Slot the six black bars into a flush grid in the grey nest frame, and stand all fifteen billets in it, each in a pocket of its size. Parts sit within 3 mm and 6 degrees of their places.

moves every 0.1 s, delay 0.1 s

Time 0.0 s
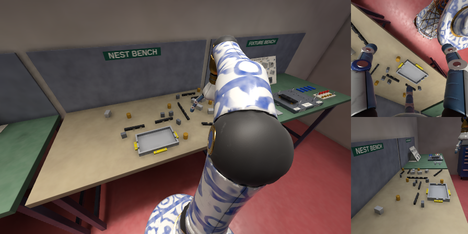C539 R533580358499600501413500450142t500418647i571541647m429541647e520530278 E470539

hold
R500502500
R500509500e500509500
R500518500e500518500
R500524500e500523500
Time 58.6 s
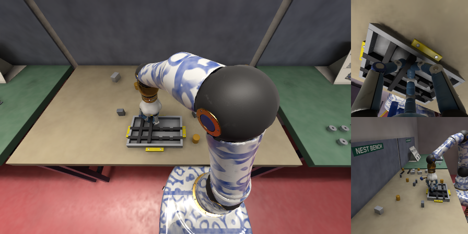C555 R469625338492600496600508500008t500483646i506508642m495508642e516529280 E500555

R500503500
hold
hold
hold
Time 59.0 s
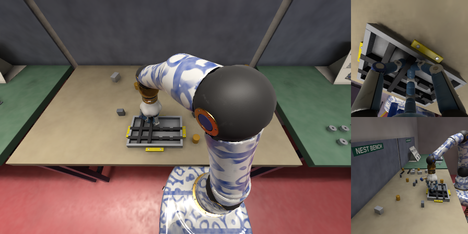C555 R469626338492600496600508500008t500483646i506508642m495508642e515529280 E500555

R501502500
R501504500t500515493i489490492m511490492
Rt500505498i496497498m504496498
R500501500t500499500i501500500m499500500
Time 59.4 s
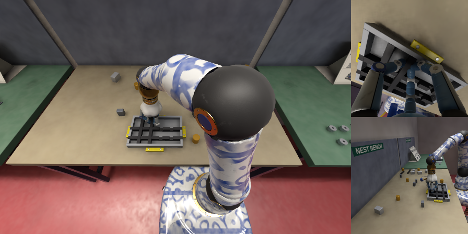C555 R469627338492600496600508500008t500483646i506508642m494507642e515529280 E500555

Rt500499500i501501500m499501500
Rt500499500i502501500m499501500
Rt500499499i503502500m499501499
Rt500497499i504502500m498502499
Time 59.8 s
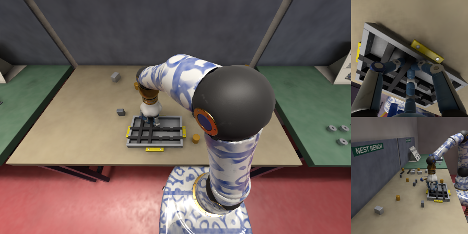C555 R469627338493600496600507500012t500480646i506508642m492509643e515529280 E500555

Rt500497499i505503501
Ri506503501
Rt500501500i506503502
R501501500500500500500i506503502
Ri506503503m500500501
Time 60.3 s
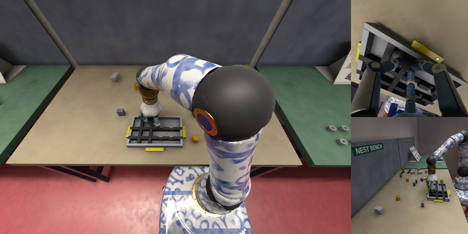C555 R469627338493600496600507500017t500478646i508509641m490510642e515529280 E500555

R500501501
R500501501i505504503
hold
Ri506503503
Ri506504503
hold
Ri506504504
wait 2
R501494501t500494501i515507505m491503502
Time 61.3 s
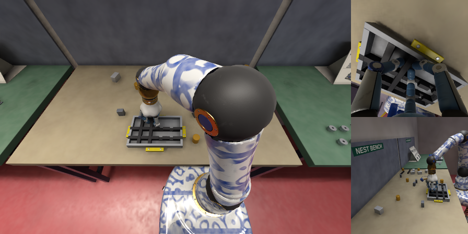C555 R469627338493600496600507500017t500479646i510510643m490510643e515529280 E500555

R502486503i520508506m488503503
R512479509500497499500t500494501i522507505m488503503
R524477518500492499500i518505503m492502502
R536481526500487499500i507501500
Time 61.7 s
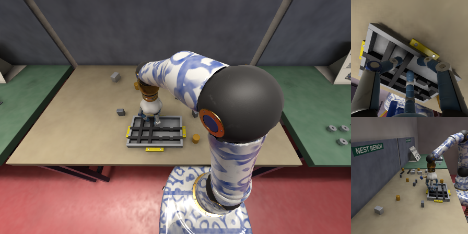C555 R472621340494600496600507503040t500473647i528517648m480513646e519528280 E500555

R544487531500483498500i495497498
R548491534500481497500i491496498m498500500
R548494534500481497500
R549495534500481497500m499500500
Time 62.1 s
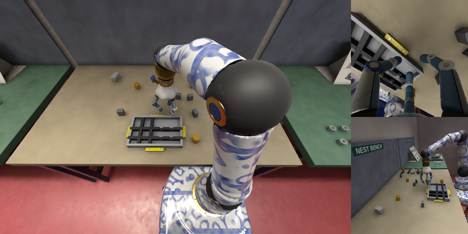C555 R489616352496600495597505524042t500472647i528516647m477514646e520528283 E500555

R549496534501481497500
R549497535501481497500
R549497535502481497500
R549498534502481498500
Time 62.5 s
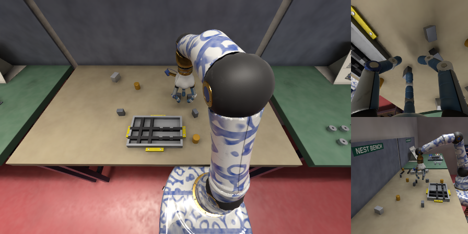C555 R512614368502600496585500553040t500472647i525515647m476514646e520531294 E500555

R549499533502481498500
R549499534502481498500
R548499534502481498500
R549500534503481498500
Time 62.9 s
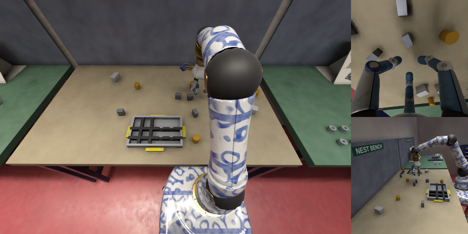C555 R533613383505600499567497574040t500472647i525515647m476514646e524536305 E500555

R549501534503481498500
R549501534503481498500
R549502535503481499500
R549502534503481499500
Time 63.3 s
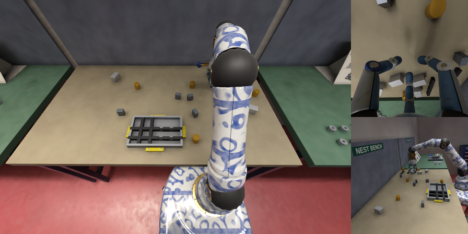C555 R554613397507600504544494590040t500472647i525515647m476514646e532544318 E500555

R550503535503480499500
R548504535504481499500
R547505534504482499500
R540506528504485500500
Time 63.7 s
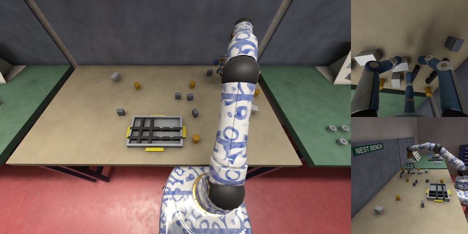C555 R575615412506599509517490598040t500472647i525514647m476514646e547559331 E500555

R531506522504488500500
R522506517505493499500
R516507512505496498500
R509505507
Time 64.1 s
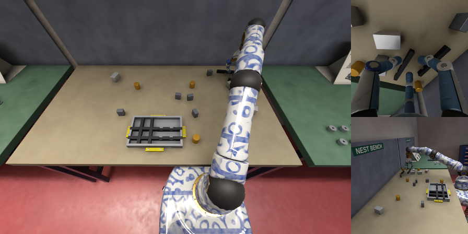C555 R587618420505599515502485599040t500472647i525514647m476514646e556570336 E500555

R504503503
R501502502
hold
hold
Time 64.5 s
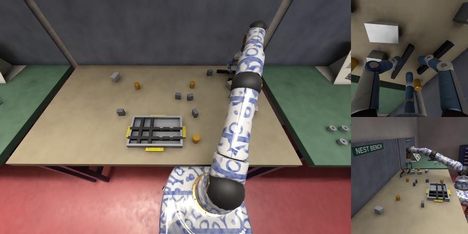C555 R589619422506598517500483599040t500472647i525514647m476514646e557571336 E500555

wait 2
R499502501
R498506501
R498511501
R498515501499499501500
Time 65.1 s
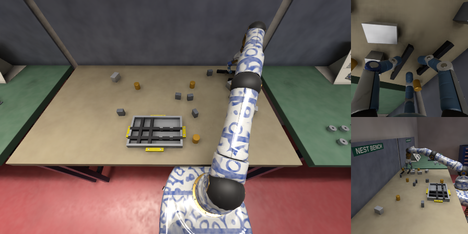C555 R589621422506598517501483599040t500472647i525514647m476514646e556571336 E500555

R499517501498499501500
R500517501498500501500t500503500i497498500m502499500
R500512500t500509500i492495500m507496500
R500508499t500512500i489494500m510494500
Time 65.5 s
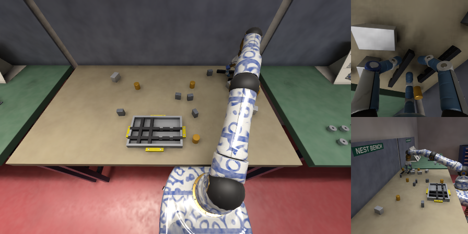C555 R588628422505599514500486599038t500474647i524514647m477513646e556574338 E500555

R500503500t500511500i489494500m510494500
R500501500t500504498i495497497m505498498
Rt500510494i487492492m512493493
Rt500518489i480486485m520487486
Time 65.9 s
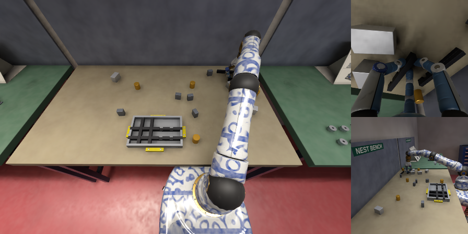C555 R588629422505599514500486599019t500482647i514510646m485509646e556573338 E500555

Rt500521488i479485485m520486485
R500500500t500522489i486486490m514487490
Rt500522488i490486492m510487491
Ri491485492m510486491
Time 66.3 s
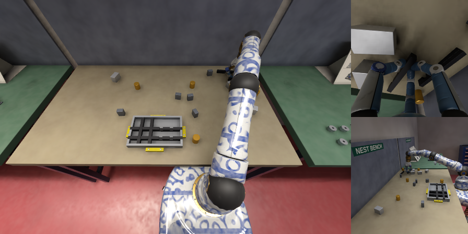C555 R588629422505599514500486599008t500484646i505508642m493508642e556573338 E500555

Rt500521489m510485491
hold
Ri493484491m509484491
hold
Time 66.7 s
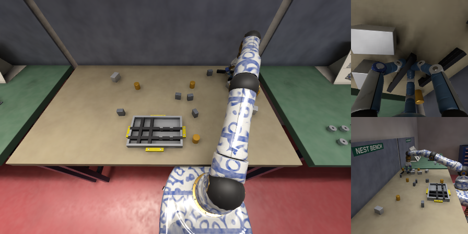C555 R588629422505599514500486599008t500483646i506507643m493507642e556573338 E500555

R500498500t500522488i493484492m508484492
R500491500
R499483498501500500500t500522487i495484493m507484492
R491473493500501500500
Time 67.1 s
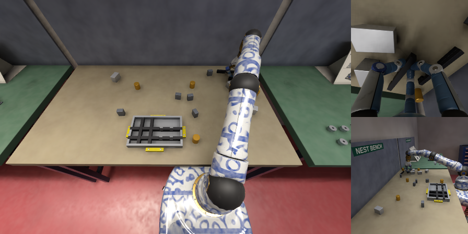C555 R588626422505599515500485599008t500483646i506507643m493507643e556572337 E500555

R480468485499504500500
R467473475498508499500t500523487i496483493m506483492
R456481466498510499500e457445467
R451487461498513500500i497483494m505483492e457451464
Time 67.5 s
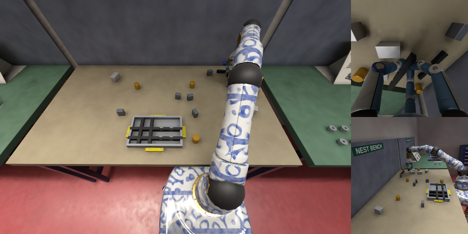C555 R576615413507599513510486599008t500483646i506507643m493507643e544554328 E500555

R450491460498515500500
R451493460497516500500t500523486i498483494m504483492
R450495461496516500500
R451496461496518500500t500524486m503483493
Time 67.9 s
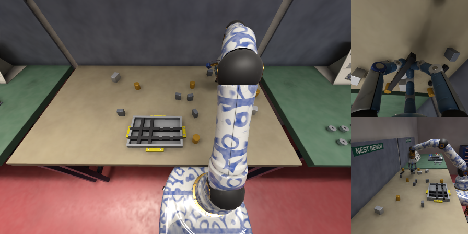C555 R555612396509599509532489594008t500482646i506506643m493506643e530540312 E500555

R450497461497519501500
R450498461497520501500
R450499462496521501500
R450500462496523501500
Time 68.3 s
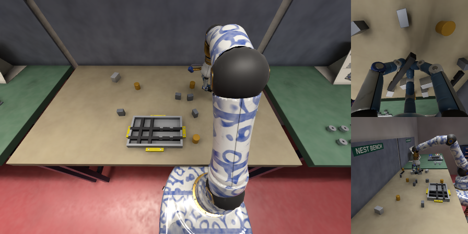C555 R534612379509600503557492582008t500482646i506506643m493506643e524533298 E500555

R450500461497524502500
R450501460497525502500
R451502461496526502500
R451504462497527503500
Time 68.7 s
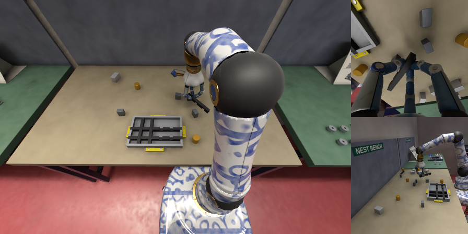C555 R513613362507600496582497557008t500482646i506506643m493506643e522529287 E500555

R450505462497529504500t500525485i499484494
R451507462497530504500
R453509464498529504500
R460510468499525503500
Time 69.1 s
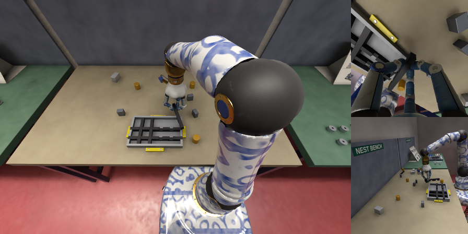C555 R495615348500600492597502523008t500482646i506506643m493506643e523527282 E500555

R469510475499520503500
R478511483499512502500
R485511488499505501500
R491509493499502501500
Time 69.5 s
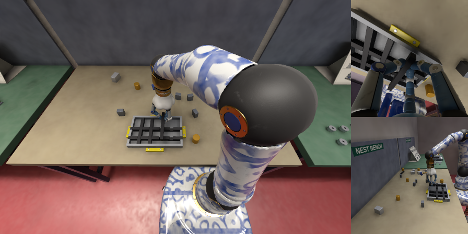C555 R482620338495600492600505498008t500482646i507506643m493506643e523527278 E500555

R496506497
hold
hold
hold
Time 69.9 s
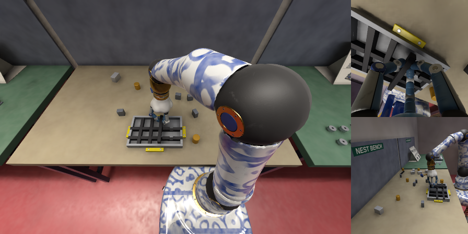C555 R481622337494599491600505497008t500482646i507506643m493506643e522527278 E500555

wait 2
R501499503501499499500
R501499504501498498500
R500500503
hold
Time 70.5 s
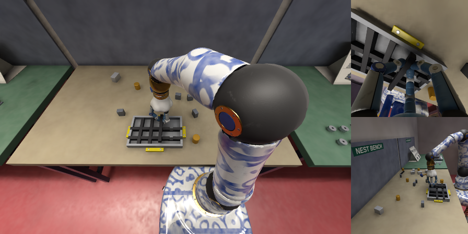C555 R481622338496600492600504499008t500482646i507506643m493506643e521527279 E500555

R500501500
R500502500
R500503499
hold
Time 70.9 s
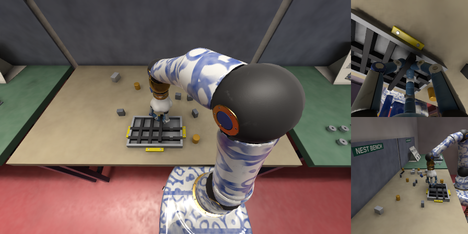C555 R481623338496600492600504499008t500482646i507506643m493506643e521527279 E500555

R500501498
R500500498
R500501498
R500502500
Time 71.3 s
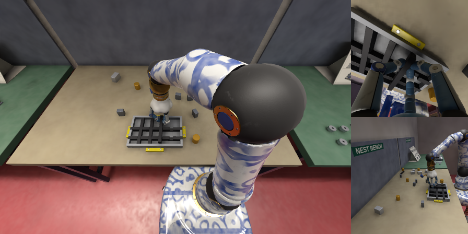C555 R481623338496600492600504499008t500482646i507506643m493506643e521527279 E500555

R500503501
R501505502
R501505502
R500504502
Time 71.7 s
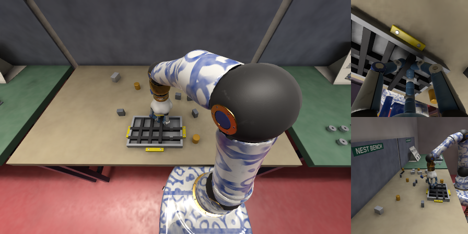C555 R481625338496600492600504499008t500482646i506506643m493506643e520527280 E500555

R500503501
R500503501
hold
hold
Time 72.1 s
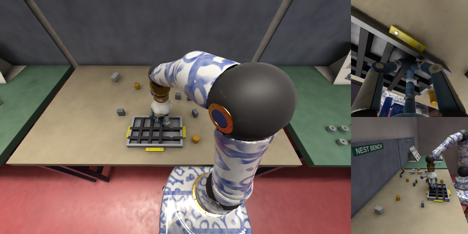C555 R481627338496600492600504499008t500482646i507506643m493506643e520528280 E500555

R500500500
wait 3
R501501501
R501503501t500520489i497491497m504490495
R501503500501500500500t500507497i500496499m501496499
Rt500499500i501500500m499500500
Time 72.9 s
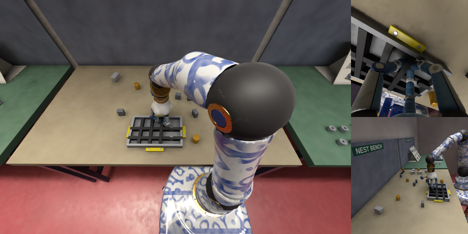C555 R481627338496600493600504499009t500482646i506507643m493507643e520528280 E500555

Rt500498500i502500500m499500500
R500501501t500499500i502501500m498501500
Rt500499499i503501500m498501500
Rt500497499i506502501m497502500
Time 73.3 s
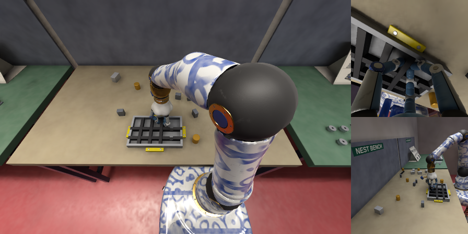C555 R481628338496600493600504499012t500479647i506507642m491508643e520528280 E500555

Ri507503501
Ri508503502m498501500
Rt500501500i508503502
Ri507503503
Ri508503503
